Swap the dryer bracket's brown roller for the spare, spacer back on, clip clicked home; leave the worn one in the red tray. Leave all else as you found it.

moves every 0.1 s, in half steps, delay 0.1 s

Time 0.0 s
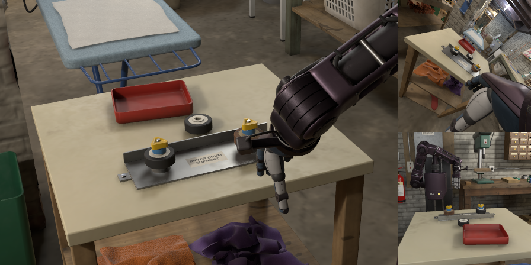C529 R519632456500600500481500598081t513490603i518589604m503590605r489590602l476588586e585562451

hold
B504501504
B514504515
B528509530
B541514544
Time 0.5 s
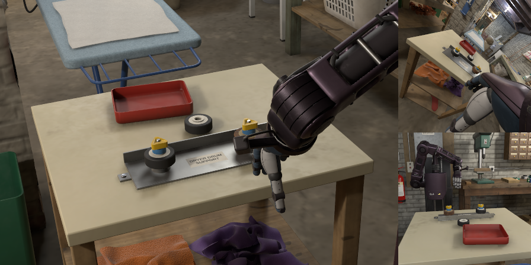C529 R517631457500600501478499598081t513490603i518589604m503590605r489590602l476588586e583562453

B552517554
B558520561
B559521563
B557520561
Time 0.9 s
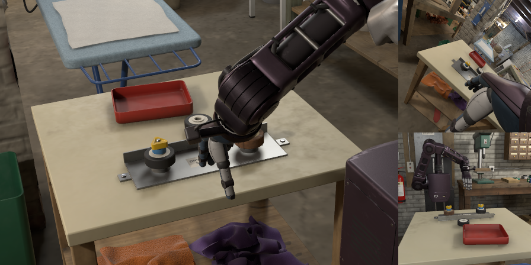C529 R493632467500600500461500592081t513490603i518589604m503590605r489590602l476588586e558562476

B551517554
B542514545
B529510531
B515505516
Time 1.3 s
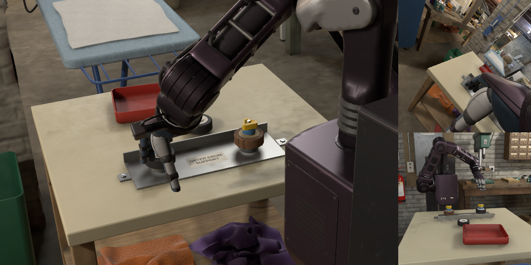C529 R475632472500600500449500586081t513490603i518589604m503590605r489590602l476588586e539562488

hold
hold
hold
hold
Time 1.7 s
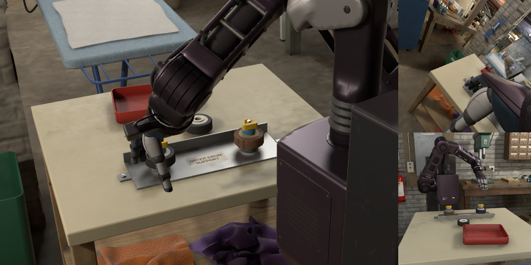C529 R475631471500600501448499586081t513490603i518589604m503590605r489590602l476588586e537562489

hold
hold
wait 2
Rr500497501
Ri501500500m501500500r500480500l501490505
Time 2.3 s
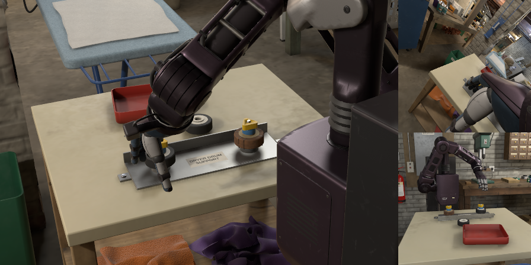C529 R474632471500600501448500586081t513490603i518589604m503590605r489590602l476588586e537562489

Ri502500500r501451484l504464503
Rm502500500r502450462l506447484
Rr502470459l504459462
Rr501492474l502483464
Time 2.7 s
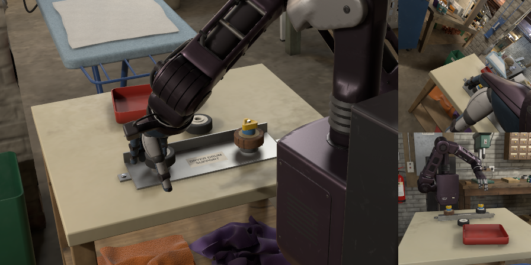C529 R474632471500600501448500586081t513490603i520589604m505590605r491536576l481539580e537562489

Rl500500480
Rl501500496
R503500506t500508501i500490501m500492500r500501496l500501498
R513502521500504500500t500512501i500485501m500488500l500500498
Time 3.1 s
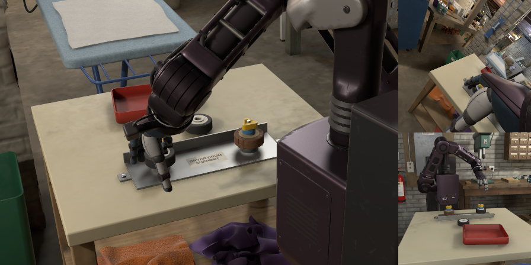C529 R474632471500600501448500586081t513490603i520588604m505589605r491533559l482532552e538562489

R528502542500506500500t500514501i500487500m500488500r500500497
R542504565500506500500t500505500i500496500m500494500
R551504582500508500500t500505500i500498500m500495500
R558506592500508500500t500505500i500497500m500498500e558500575
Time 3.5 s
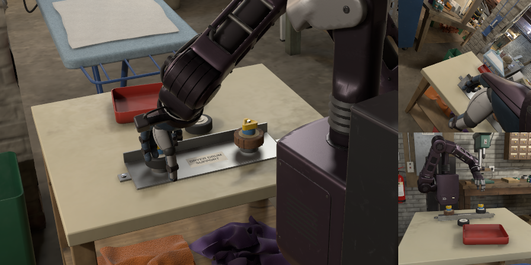C529 R481632481500600500451500587060t513503605i520574605m505576605r491534556l482533550e545561498

R559506593500508500500t500501500i500499500e564504575
R561506595500506500500t500507500i500497500m500496500e569506569
R561506595501508499500t499500500i500501500m500498500e574508562
R561506595501508499500t500499500e578510552
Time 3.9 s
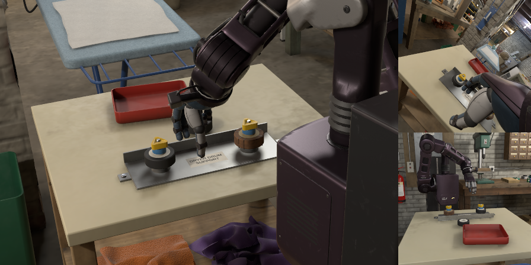C529 R493633500499600500456500590051t513508605i520571605m505573605r491533556l482533550e559562512

R558506592501508499500i500501500e579510542
R558506592500506500500e581516541
R558508592500508500500e579524542
R555510589501508499500e575530541
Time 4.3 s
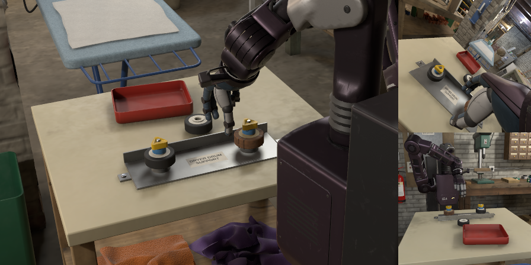C529 R505635519499600500460500592054t513506605i520573605m505572605r491533556l482533550e575566522

R550512581501508499500e565530534
R538514561501506499500
R527514541501506499500
R513510518
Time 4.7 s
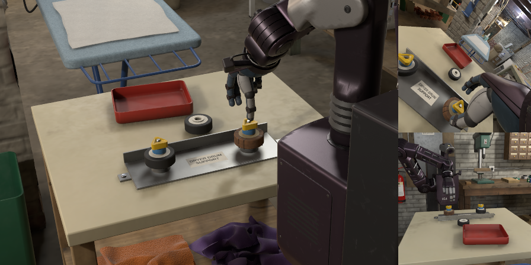C529 R514637534500600499465500594054t513506605i520573605m505572605r491533556l482533550e586571527

hold
hold
hold
R499498499
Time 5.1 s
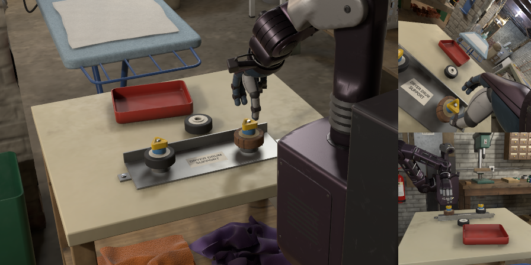C529 R515638535500600500466500594054t513506605i520573605m505572605r491533556l482533550e586571528

R499498501t500505500i500495500m500495500
R497498506500502500500
R500502508i500495500m500495500
R500514506t500504500i500495500m500495500
R499524501t500504500i500495500m500495500
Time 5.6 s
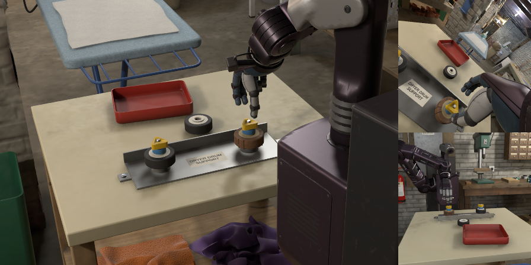C529 R516639537500600500467500594044t513511605i520567605m505567605r491533556l482533550e586572528

R499534499t500504500i500495500m500495500
R499536499t500504500i500495500m500495500
R499528499t500504500i500495500m500495500
R499518499t500504500i500495500m500495500
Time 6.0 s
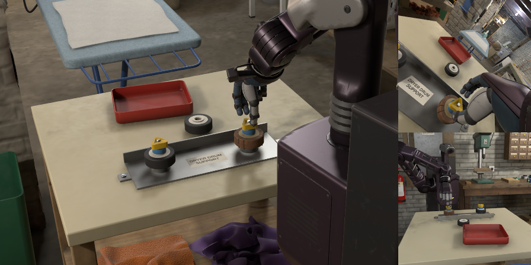C529 R515645537500600500467500594033t513515605i520561605m505561605r491533556l482533550e584574531

Rt500505500i500495500m500495500
Rt500505500i500495500m500495500
Rt500505500i500495500m500495500
Rt500501500i500494500m500497500
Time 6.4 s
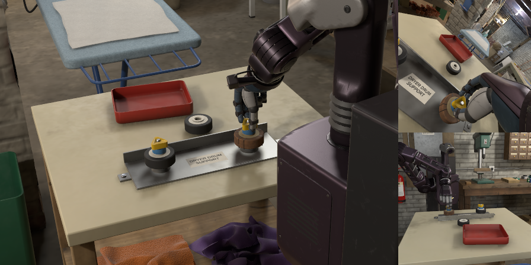C529 R515647537500600500467500594022t513520605i520555606m505555606r491533556l482533550e583575531

Rt500508498i500497499m500497498
Rt501517495i499493497m500493496r500500498l501501498
Rt502525491i498490496m499489495
Rr500500497l501500498
Rt502524491i498489496m500488495l500500498
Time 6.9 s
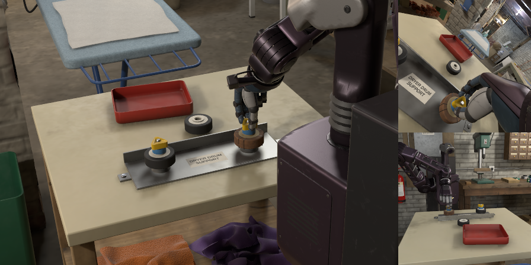C529 R515647537500600500467500594018t513522604i520553605m505554605r492533554l482533548e583575531

Rr500500498l500500498
Rr500500498l500500498
hold
Rr500500498l500501498
hold
Rr500501498l500501498
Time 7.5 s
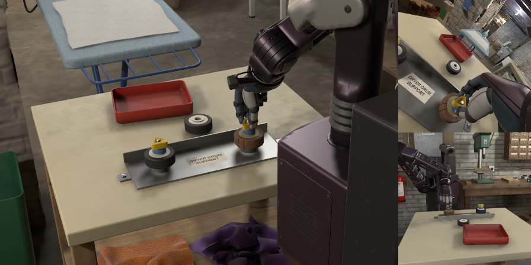C529 R516647537500600500467500594018t513523604i520553605m505553605r492534549l482534544e583575531

R497496497
R497492497
R496480499r500501499l500501499
R497468500
R496470521e516494493
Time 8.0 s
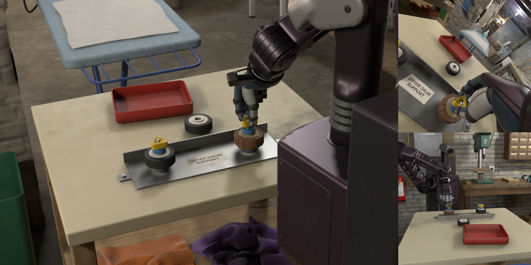C529 R515643537500600500467500594017t512523604i521553605m505553605r492535548l482535543e584574530

R492478551
R487490578r500501499
R486500591
R486510596
